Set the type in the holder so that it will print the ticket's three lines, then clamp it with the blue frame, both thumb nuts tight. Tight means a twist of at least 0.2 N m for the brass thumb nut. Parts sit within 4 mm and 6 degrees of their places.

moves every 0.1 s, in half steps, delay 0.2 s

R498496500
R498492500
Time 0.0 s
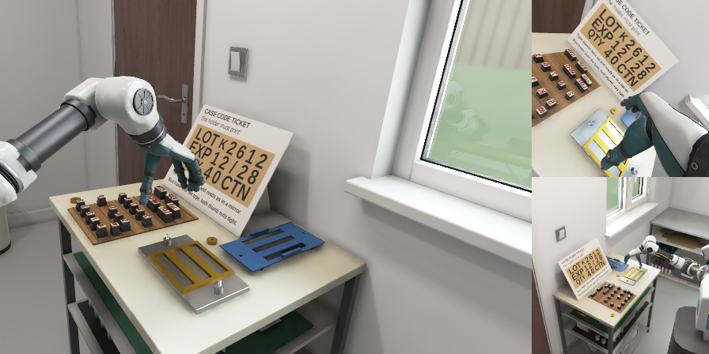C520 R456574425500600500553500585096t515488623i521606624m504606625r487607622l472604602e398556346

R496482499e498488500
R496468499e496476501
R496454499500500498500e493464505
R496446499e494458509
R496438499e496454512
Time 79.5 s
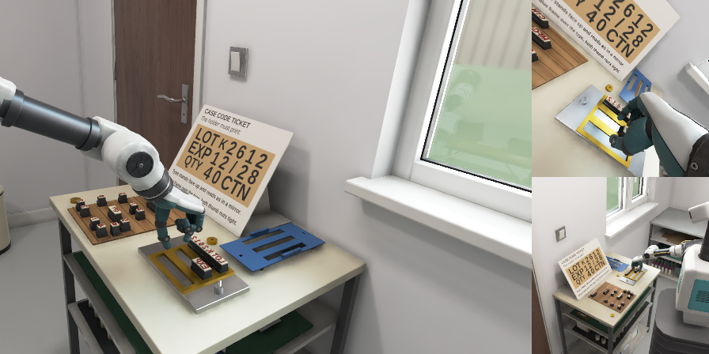C520 R465595414500600500568500574017t515524624i515570626m506543574r490540566l479539559e385510363

hold
R485496516t500498500i500502500
R472496532
R454496557
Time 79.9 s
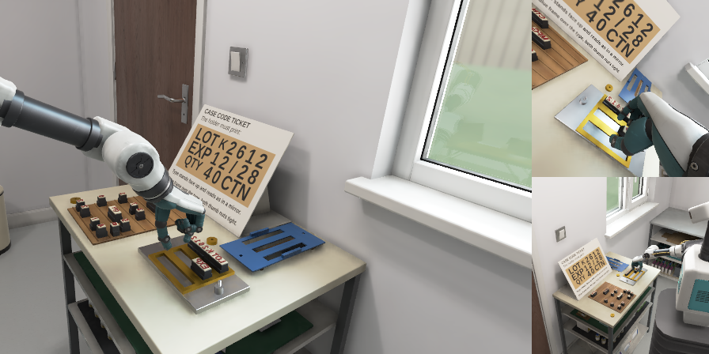C520 R465595414500600500568500573017t515524624i515570626m506543574r490540566l479539559e385510363

R441498575500502500500
R428500592500504500500
R425500597500506500500
R425500601
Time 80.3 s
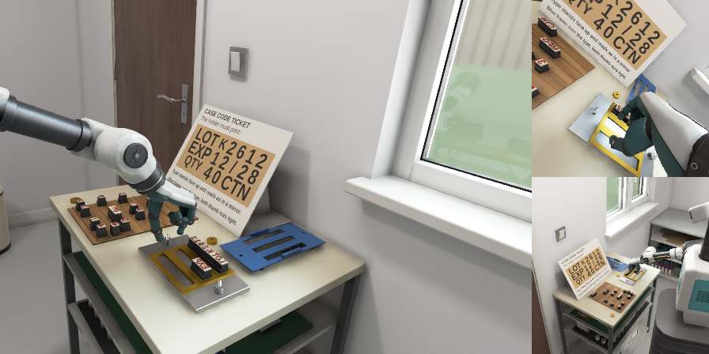C520 R458595423500600500568500573020t515522624i516572626m506543574r490540566l479539559e382514362

R427500599500504500500
R425500599500504500500
R427500599500506500500
R427500599500506500500
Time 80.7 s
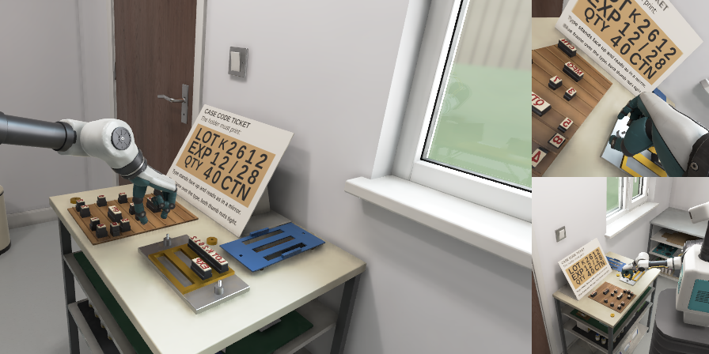C520 R444596441500600500570500571020t515522624i516572626m506543574r490540566l479539559e374527367

R425502601500506500500
R425502599500504500500
R427500599500504500500
R430500594
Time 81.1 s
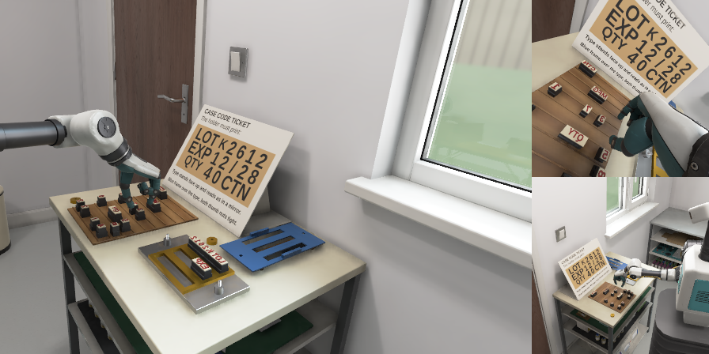C520 R430597460500600500573500568020t515522624i516572626m506543574r490540566l479539559e362541382

R432500590500504500500
R441502577
R451504563
R467510541
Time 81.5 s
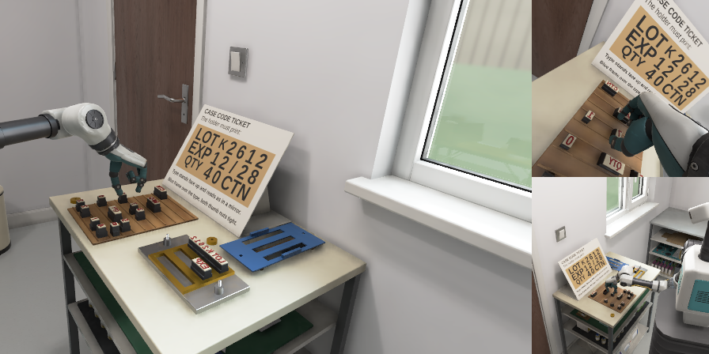C520 R417597479500600500575500566020t515522624i516572626m506543574r490540566l479539559e348550400

R482512521
R493508507
hold
hold
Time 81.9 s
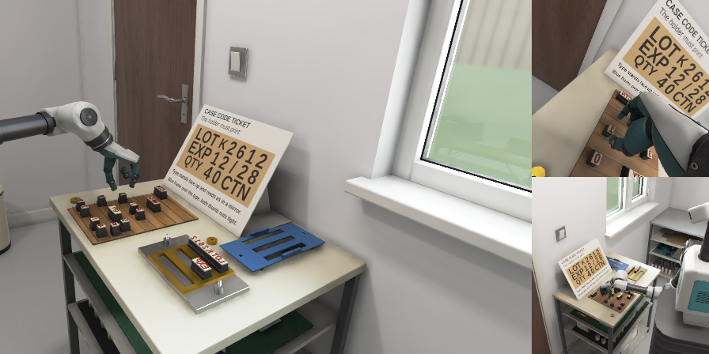C520 R410599488500600500575500566020t515522624i516572626m506543574r490540566l479539559e342551409

R498498500
hold
R498508500t500512500i500487500
R498524498500502500500t500504500i500495499
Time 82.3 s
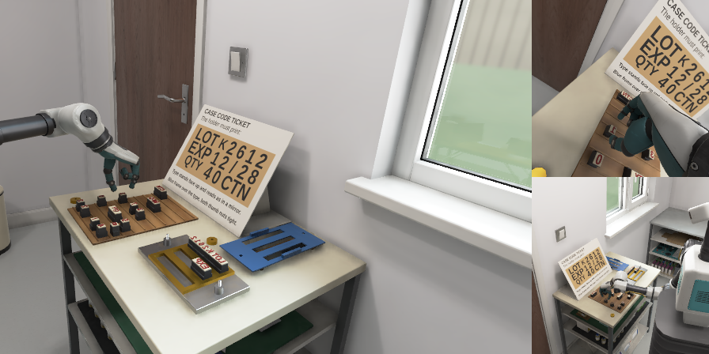C520 R410600488500600500575500566020t515522624i516572626m506543574r490540566l479539559e341551410

R499530496t500504500i500495499
R498522498t500504500i500495500
R498508500t500504500i500496500
Rt500504500i500495500
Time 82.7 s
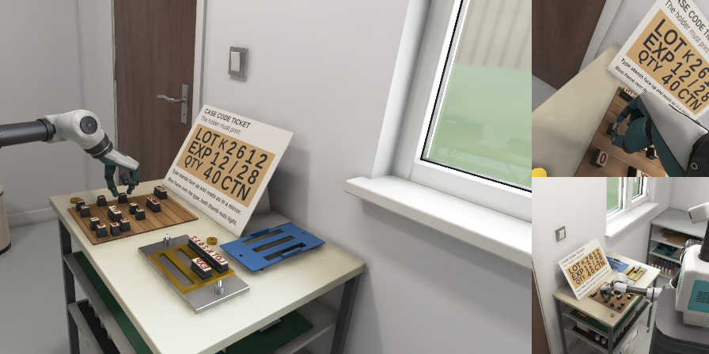C520 R410604488500600500576500565011t515528624i516565625m506543574r490540566l479539559e341551410

R498498500t500502499i500496499
Rt501508498i501491498m500500499r500500499l500501499
Rt501513496i502486495m500500497r500500497l501500497
Rt501514496i502486495
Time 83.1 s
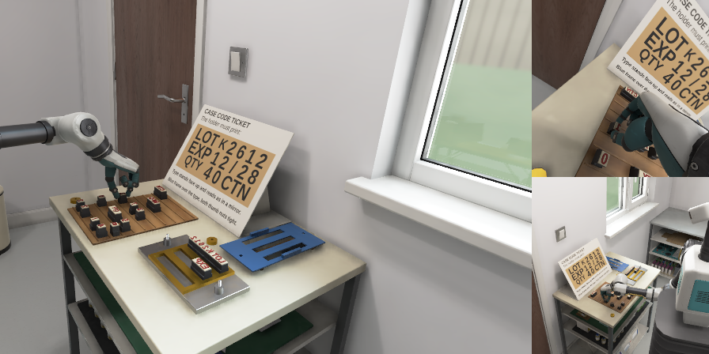C520 R410605488500600500576500565006t515531624i515561626m506543574r490540566l479539559e341551410

Rt501515495i502486495m500500497r500500497l501500497
Rm500500497r500500497l500500497
Rm500500497
Rm500500497r500500497l500500498
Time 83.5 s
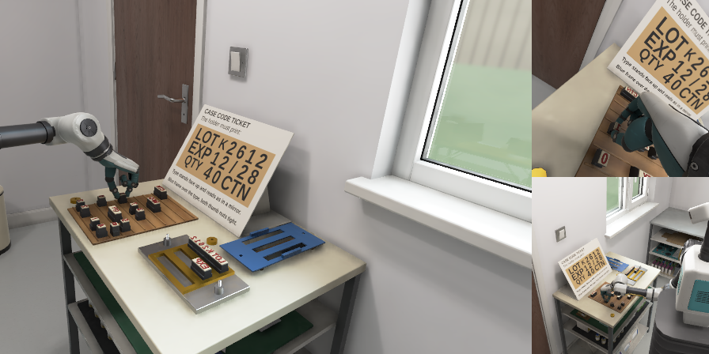C520 R410605488500600500576500565004t515532624i516559625m506544571r490540562l479539556e341551410

R500498498m500500497r500501497l500501498
hold
Rm500500497r500501498l500501498
hold
Rm500500497r499501498l500501499
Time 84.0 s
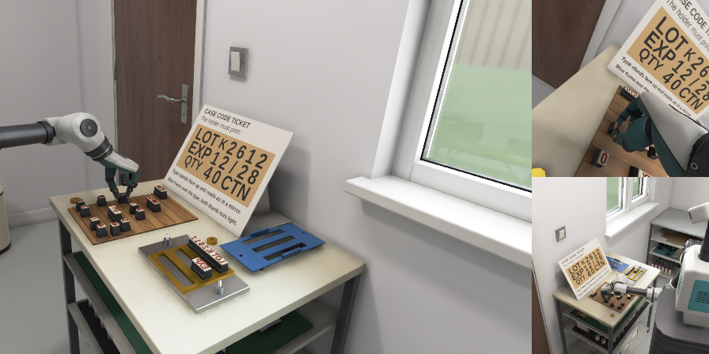C520 R410605487500600500576500565004t515532624i516559625m507544567r490541558l479540553e341551410

R498496500
R498482500
R500466498t502514496m500501499r500502499l500501499
R511446486
R526440466
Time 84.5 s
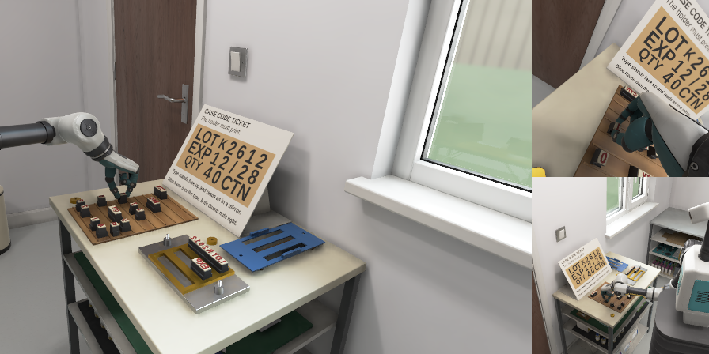C520 R410605487500600500576500565004t515533624i516559625m507544563r490542556l478541551e341551409

R548454441
R563476425
R571492414498500500500
R573494413
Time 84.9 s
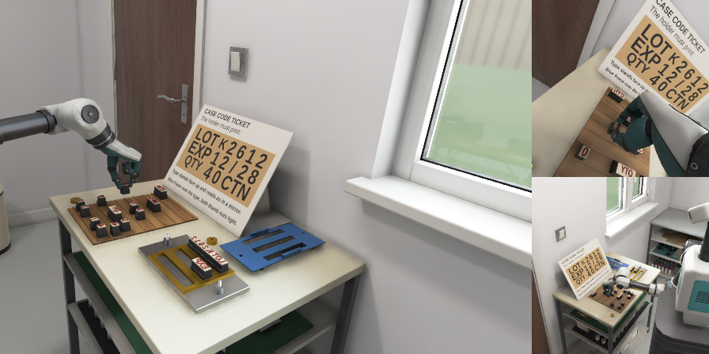C520 R415595481500600500576500565005t515532624i516559625m507545563r490543556l478542550e347550403

R573496413
R573496413
R573494415
R573494413500498500500
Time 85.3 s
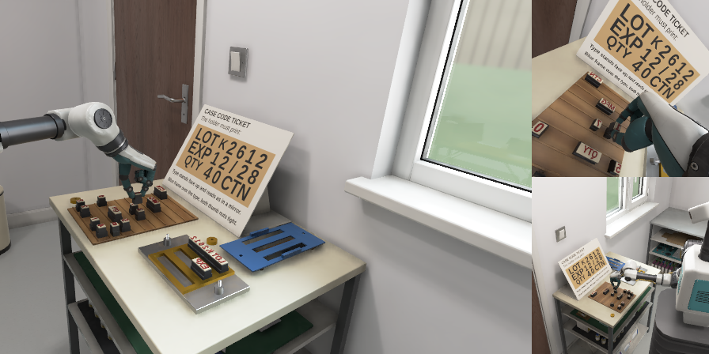C520 R429594465500600500576500565005t515532624i516559625m507545563r490543556l478542550e360543386

R573494415
R573496415
R573494413
R571494412
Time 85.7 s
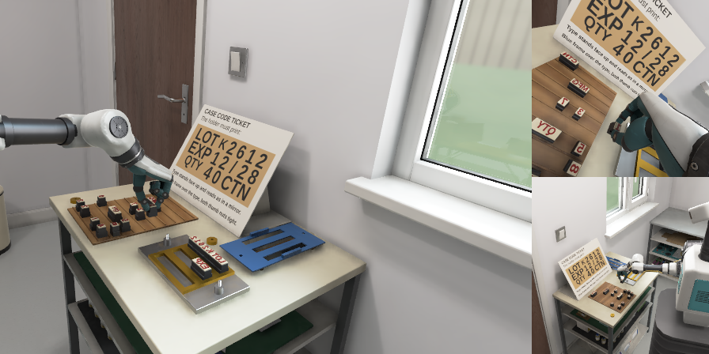C520 R443594448500600500575500566005t515532624i516559625m507545563r490543556l478542550e372532373

R571494414
R571496416
R570496418
R565498424
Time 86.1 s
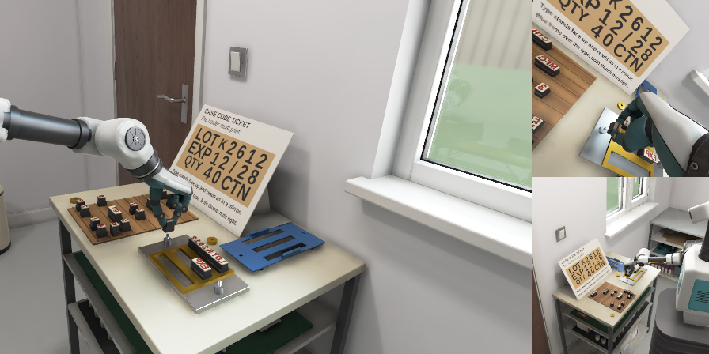C520 R458594431500600500575500566005t515532624i516559625m507545563r490543556l478542550e380520367

R550512441
R533526459
R513532480
R503524492
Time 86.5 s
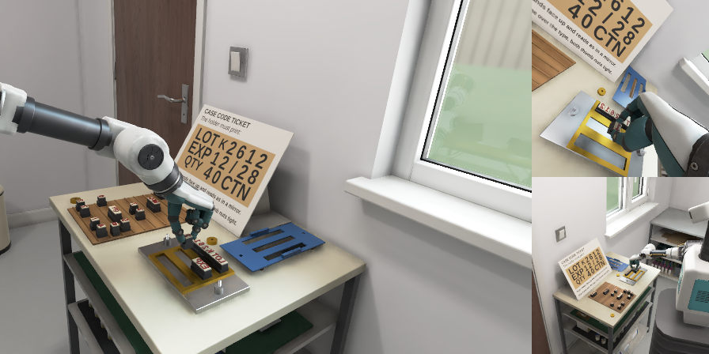C520 R471595416500600500575500566005t515532624i516559625m507545563r490543556l478542550e385516369

hold
hold
hold
R496496501
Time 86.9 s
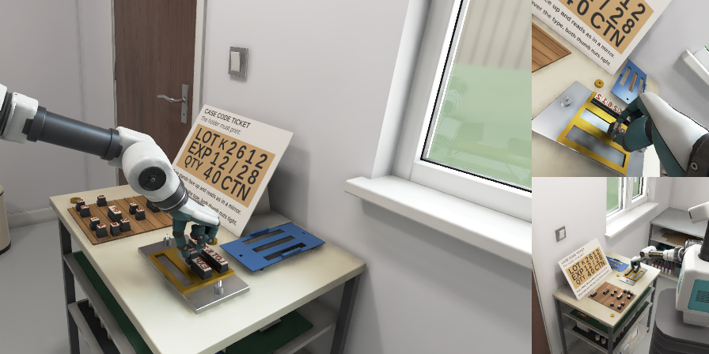C520 R473600413500600500575500566005t515532624i516559625m507545563r490543556l478542550e385519375

hold
R498498502
R502498502
R502502502
R500504502500498498500
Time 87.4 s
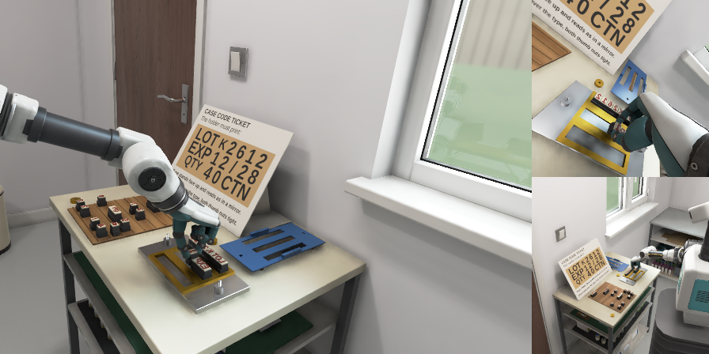C520 R473601413500600500575500566005t515532624i516559625m507545563r490543556l478542550e385519376

R496506501
R496506501
R496506501
R498504500
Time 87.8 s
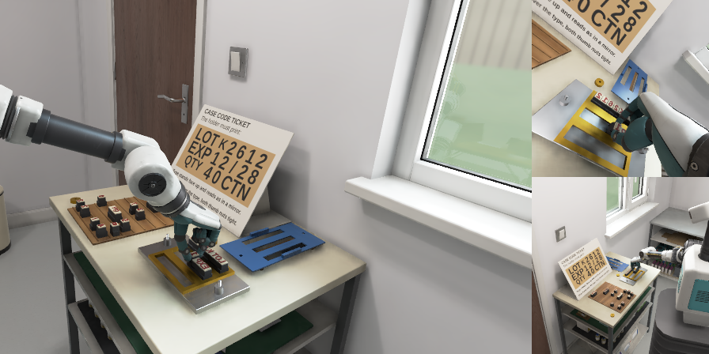C520 R474602414501600500575500567005t515532624i516559625m507545563r490543556l478542550e385520378

R498502500
hold
hold
hold
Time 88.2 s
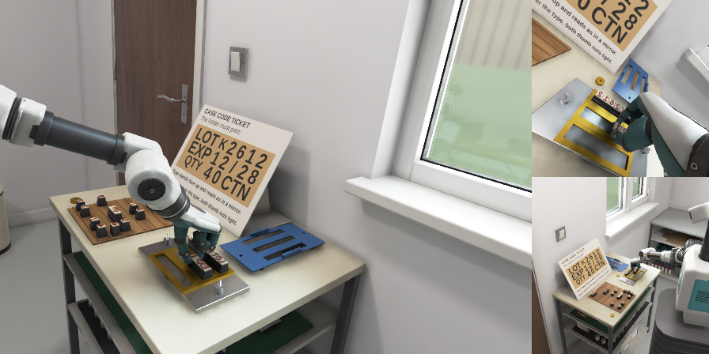C520 R474604414500600500575499567005t516532624i516559625m507545563r490543556l478542550e386521381

R496496499t500507498i501493498
Rt499500500i500500501
R498494500t500498500i500502500
R498490500t500496500i500504500
R496476501t500490500i499511499m500500502r500499502l500499501
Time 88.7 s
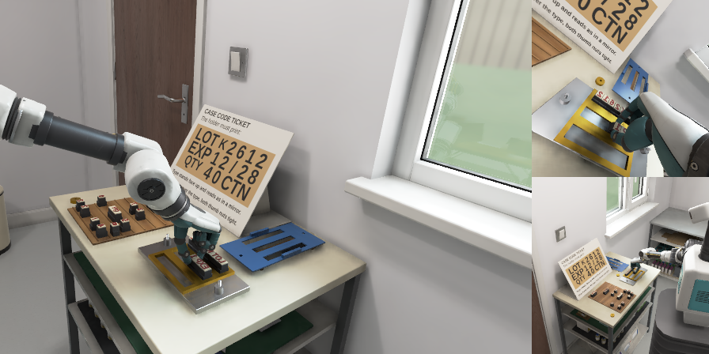C520 R474604414500600500575499567006t516532624i516560626m507545563r490543556l478542550e386521381

R491464505t499490500i499512499m500497504r500496504l501498505
R469458517t500495500i500508500m500500505r500499505l500499504
R442462533t500499500m500500506r500499503l501498504
R413476548t500501500m500500506r500501504l501499504
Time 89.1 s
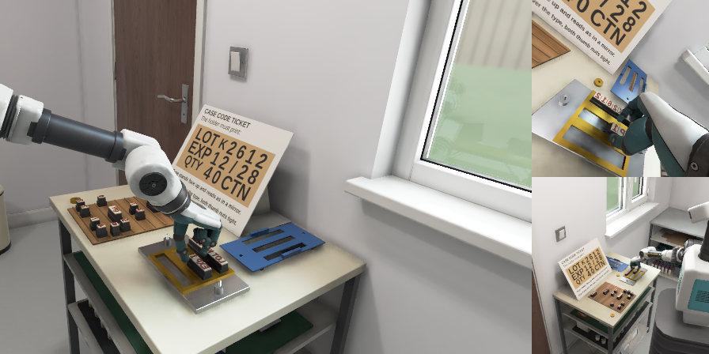C520 R474601414501600500575500567019t515523624i515569625m507544564r490542558l478541552e385519377

R401490557i500499500m499500506l501499504
R398498562r500501503
R398500562r500500502
R398498562m500500501l500500501
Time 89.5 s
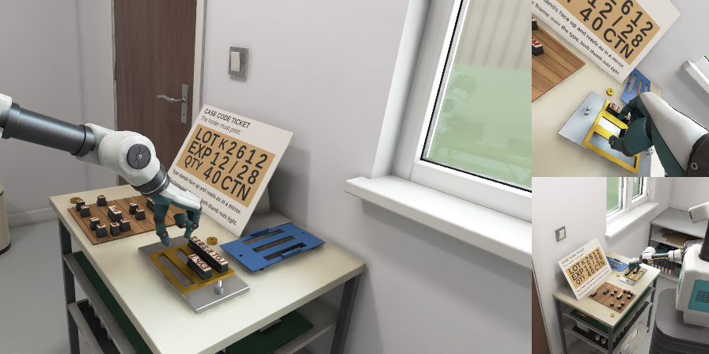C520 R461596421501600500574500567021t515522624i515572626m507543572r490541563l479539558e381516363

R399500560r500499501
R399500560r500499501
R401500561
R398500562500500502500
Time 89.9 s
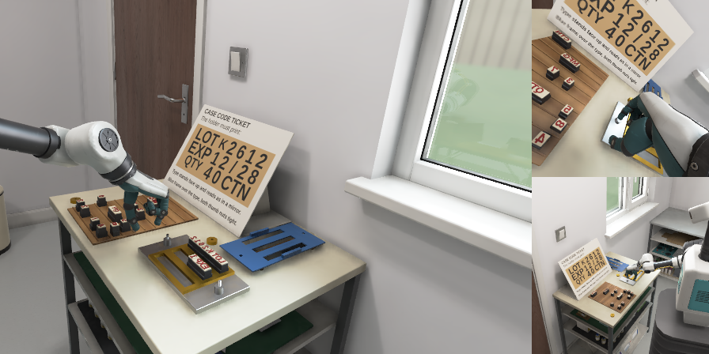C520 R442597433501600500575499566021t515522624i515572626m506544574r490541565l479539559e373521359

R400500563r500500501
R400500563
R401500561
R405498559500500500500
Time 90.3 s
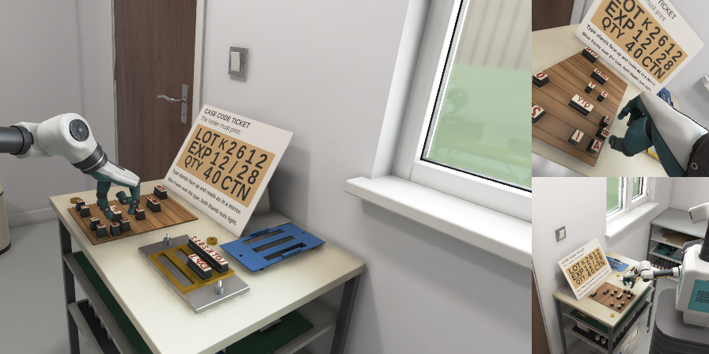C520 R423597444501600500575500566021t515522624i515572626m506543574r490540566l479539559e361533362

R410500554
R421502548
R437504540
R459508526
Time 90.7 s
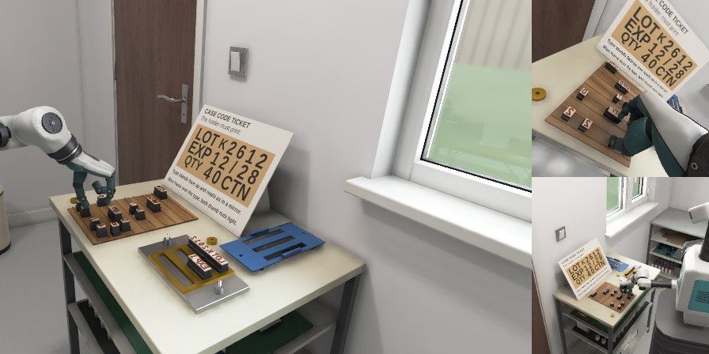C520 R405597455501600500575499566021t515522624i515572626m506543574r490540566l479539559e343546372

R477512514
R491510505
hold
hold
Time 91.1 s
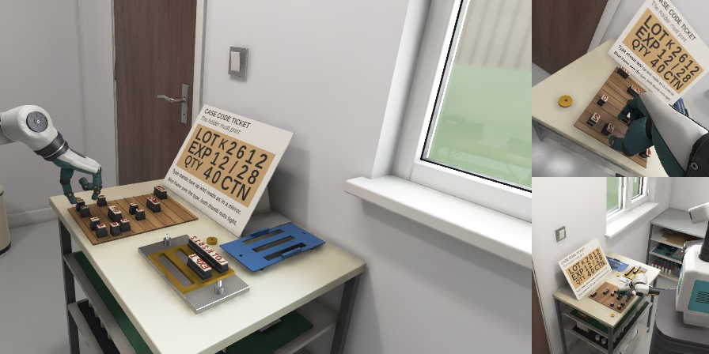C520 R395599461501600500575500566021t515522624i515572626m506543574r490540566l479539559e331550379

hold
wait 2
R499500504
hold
hold
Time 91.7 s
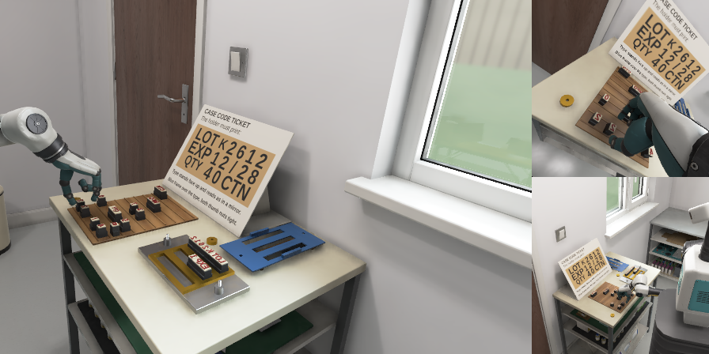C520 R395600461500600500575500566021t515522624i515572626m506543574r490540566l479539559e331550379

hold
R500514502500502500500t500505500i500495500
R500530502t500512500i500488500
R500530502t500509500i500490500
R500516502t500505499i500495499r500500499
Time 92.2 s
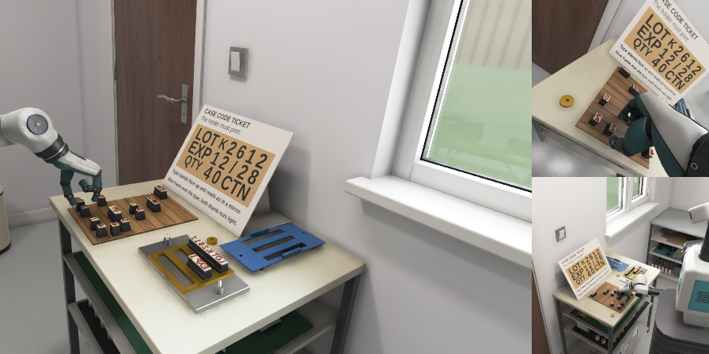C520 R395601461500600500575500566019t515523624i515571626m506543574r490540566l479539559e331550380

Rt500503500i500496500r500500499
R498500500t500503499i501495499
Rt500508498i501490497m500500497r500500498l500501498
Rt501513496i502485495r500500497l501500497
